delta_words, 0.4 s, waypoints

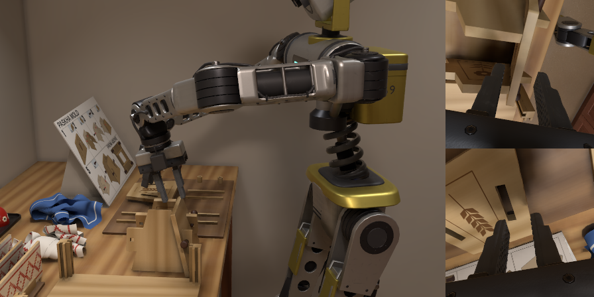R -226 559 1619, -26 96 13, -32 4 -95, 25. L -117 470 1264, 27 96 -2, 96 -27 -7, 34. Base. Camera 1388, 0 27 96, 100 0 0

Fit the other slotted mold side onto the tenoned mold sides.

R left 1 down 56 near 1 tipaway 0 L right 0 B500500500
